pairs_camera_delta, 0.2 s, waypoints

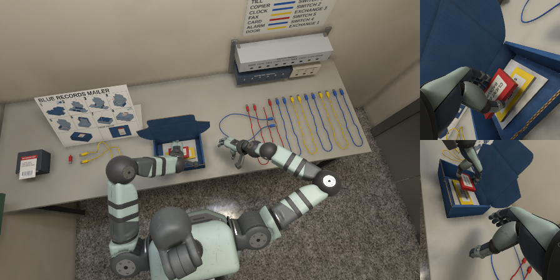R 78 53 1148, -16 43 89, -70 -69 21, 75, tips 13 -5 104, 18 83 106, 4 82 105, -11 83 102. L -148 63 1192, -9 35 93, 7 94 -34, 50, tips 13 -12 104, 17 -75 107, 3 -74 106, -10 -71 102. Base. Camera 2084, 0 -35 -94

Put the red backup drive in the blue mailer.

R: position x=+0 y=+0 z=+0 grip=+1 thumb thumb_x=+0 thumb_y=+0 thumb_z=+0 index index_x=+0 index_y=+0 index_z=+0 middle middle_x=+0 middle_y=+0 middle_z=+0 ring ring_x=+0 ring_y=+0 ring_z=+0 | L: position x=+0 y=+6 z=+29 rotation rx=-0.1 ry=-0.2 rz=+0.3 grip=-15 thumb thumb_x=-1 thumb_y=-18 thumb_z=-3 index index_x=+0 index_y=+4 index_z=+1 middle middle_x=+0 middle_y=+15 middle_z=-3 ring ring_x=+0 ring_y=+0 ring_z=+0 | base forward=+0 left=+0 turn_left=+0.0
